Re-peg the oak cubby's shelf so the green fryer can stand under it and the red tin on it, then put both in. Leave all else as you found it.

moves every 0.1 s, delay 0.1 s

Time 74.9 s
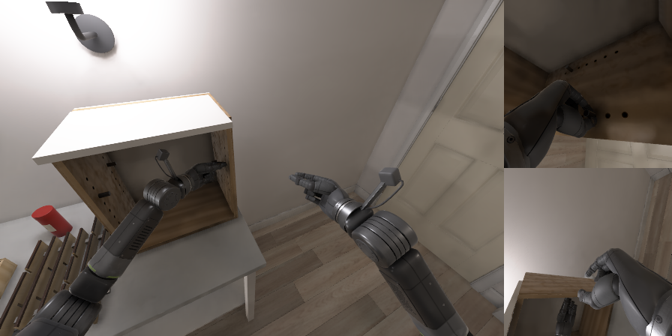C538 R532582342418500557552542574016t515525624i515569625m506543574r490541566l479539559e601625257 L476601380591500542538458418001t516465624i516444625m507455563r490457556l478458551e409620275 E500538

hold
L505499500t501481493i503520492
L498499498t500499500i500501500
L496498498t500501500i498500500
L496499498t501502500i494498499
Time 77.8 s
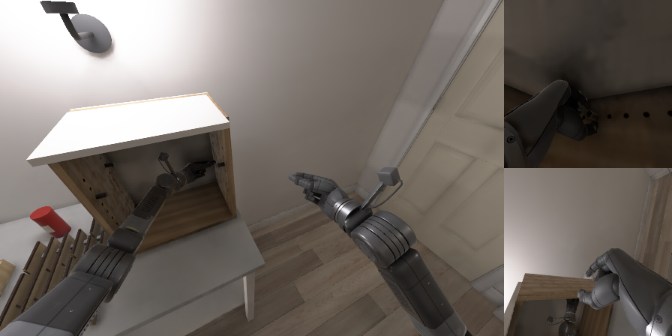C538 R531583342418500557552543574016t515525624i515569625m506543574r490541566l479539559e599625256 L455625414589500546542458420017t516475624i515431626m506456574r490459566l479461560e420609294 E500538

hold
hold
L503499501t500495500i500505500
L506499502
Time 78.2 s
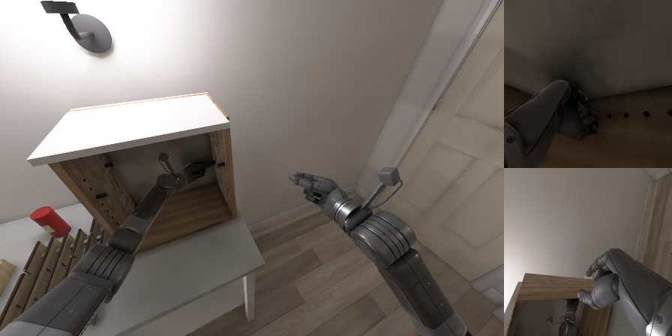C538 R531583342418500557552542574016t515525624i515569625m506543574r490541566l479539559e599625256 L455625414589500546542458420017t516475624i515431626m506456574r490459566l479461560e420609294 E500538

Lt499495500i500506500
Lt499496500i500506500
Lt499496500i500506500
Lt500496500i501506500
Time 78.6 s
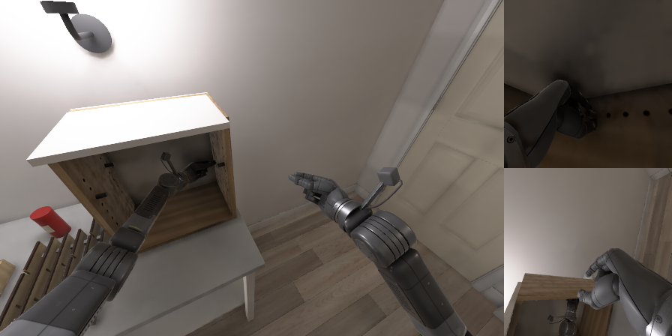C538 R531583342418500557552543574016t515525624i515569625m506543574r490541566l479539559e599625256 L457625415589500546542458420008t515470624i515438626m506456574r490459566l479461560e422608294 E500538

Lt500495500i501506500
Lt500499499i500503499
Lt501488496i502514495m500500499r500500499l500500499
Lt503476490i505524488m500500497r500500497l500500497
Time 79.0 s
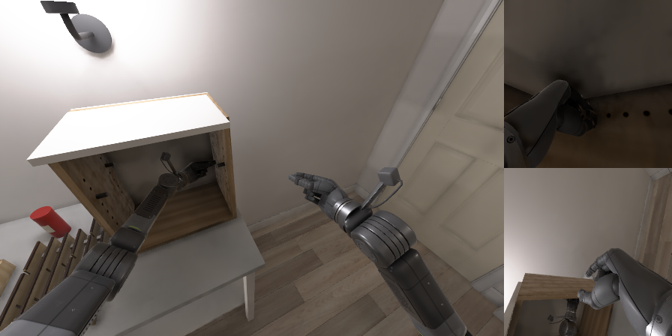C538 R531583342418500557552542574016t515525624i515569625m506543574r490541566l479539559e599625256 L457625415589500546542458420003t515467625i516442626m506456574r490459566l479461560e422608294 E500538

Lt504468485i506531483l501500497
Lt504469486m500500497r500500497
L499498498i506530484m500500497r500500497l501499497
Lm500500497
